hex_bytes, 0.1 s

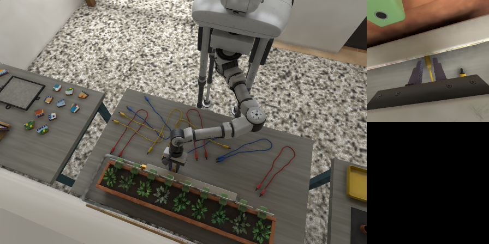R -82 1136 317, -13 91 -39, -94 1 34, 26. Base. Camera 1169, -3 89 46, 100 3 0

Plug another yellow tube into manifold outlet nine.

7D380D785800800800C29800800800
